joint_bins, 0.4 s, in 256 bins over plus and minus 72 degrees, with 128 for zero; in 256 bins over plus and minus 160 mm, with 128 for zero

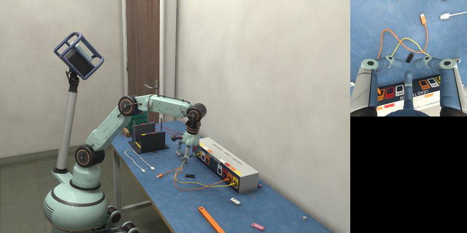R joints 66 25 62 16 99 -106, 280 -438 932, -3 20 -98, 77 63 10, 24, tips 0 -20 133, 18 11 133, -17 10 133. Torso joints 22. Base. Camera -724 -1490 1669, 62 71 -34, 76 -65 2

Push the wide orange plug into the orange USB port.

119 122 139 115 131 81 44 128 128 128 128 128 128 128 128 128 128 128 128 128
